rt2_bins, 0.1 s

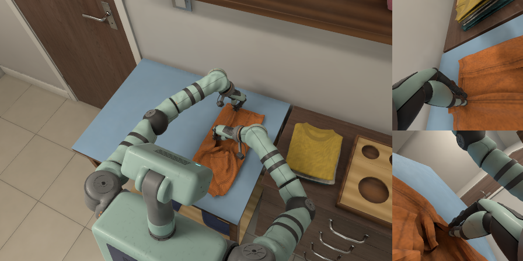R 539 83 41, 3 44 -90, 7 90 44, 0, tips 11 33 105, 18 41 105, 2 41 106. L 705 66 40, -8 11 -99, -60 79 13, 0, tips 12 -33 106, 19 -41 105, 2 -39 106. Base. Camera -49 -249 1125, 45 32 -83, 46 -89 -10

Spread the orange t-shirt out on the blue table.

0 128 126 128 129 127 128 255 128 128 128 128 128 128 128 128 128 128 126 128 127 125 128 255 128 128 128 128 128 128 128 128 128 128 128 128
